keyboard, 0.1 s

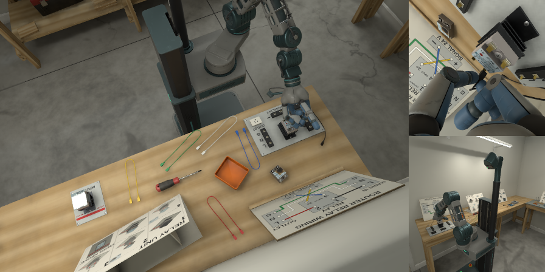R 303 1027 462, 19 65 -74, 94 8 32, 0, tips 0 -9 157, -24 0 99, 0 10 155, -126 0 136. Base. Camera 1996, -7 92 38, 100 7 0

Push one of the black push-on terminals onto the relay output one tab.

> s1 x1
